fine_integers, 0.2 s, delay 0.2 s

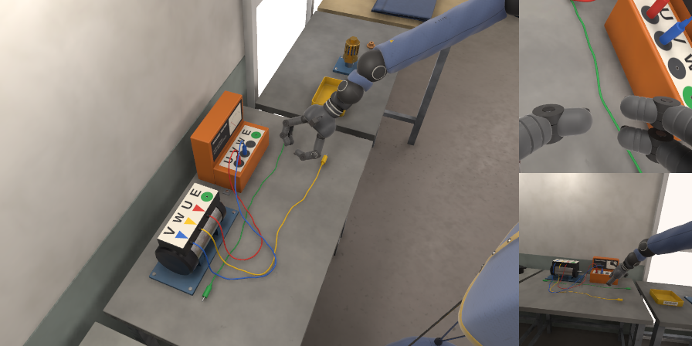R 811 -77 93, 33 57 -75, 93 -7 35, 23, tips 0 -23 158, 15 22 160, -15 22 160. Camera 196 654 1099, 47 -44 -76, -70 -71 -2
81052,-7707,9290,-19357,-20142,-10141,2287,0,-2311,15844,1517,2221,15973,-1517,2233,15970

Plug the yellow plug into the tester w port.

77215,-13049,6882,-18628,-24485,-4303,2280,0,-2380,15828,1517,2217,15964,-1517,2311,15978
